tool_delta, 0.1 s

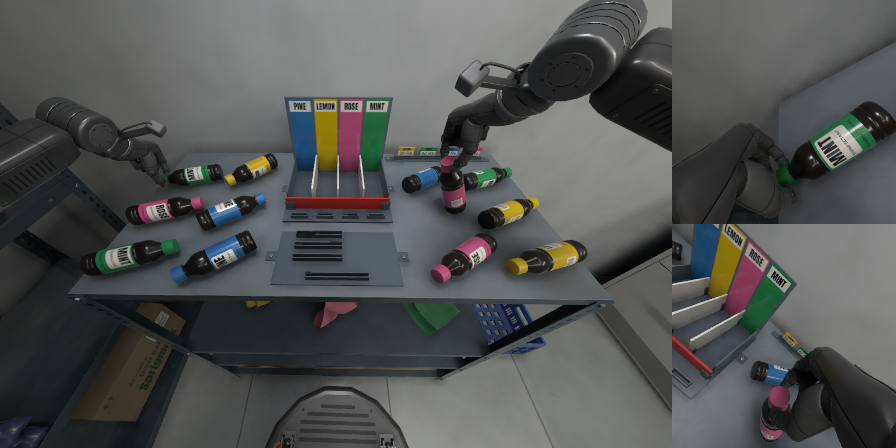R 228 249 393, 0 100 0, -14 0 99, 13, tips 15 28 124, 15 66 125, 7 45 62, -10 42 56, -22 42 51. L -458 362 493, -1 100 3, 29 3 -96, 12, tips 15 -28 124, 15 -65 125, 6 -43 70, -9 -40 62, -21 -39 57. Base. Head 2 40. Camera 1290, 0 74 67, 100 0 0

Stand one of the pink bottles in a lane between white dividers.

R470500496499499501487t501515495i502484495m500499500r499500501l501499501 L500500500500500500488t501483496i502516496m500500497r500500497l501500498 B500500500
